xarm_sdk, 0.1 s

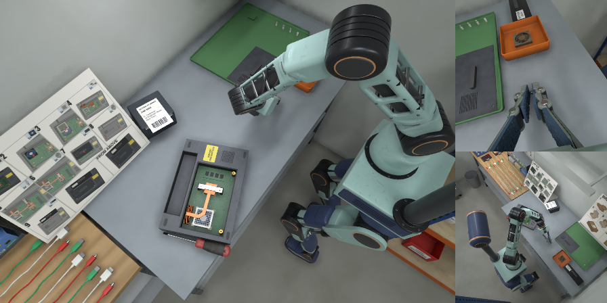R 427 -23 47, -2 -70 -71, -100 2 1, 7. Base. Camera 177 574 884, 27 -36 -89, -79 -61 0
arm.set_servo_cartesian([427.3, -22.5, 46.7, 179.1, -44.6, -90.4])
arm.set_gripper_position(45)
base.move(0.0, 0.0, 0.0)

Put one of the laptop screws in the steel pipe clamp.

arm.set_servo_cartesian([433.6, -41.6, 69.4, 174.7, -41.0, -79.0])
arm.set_gripper_position(0)
base.move(0.1, 0.1, 0.0)
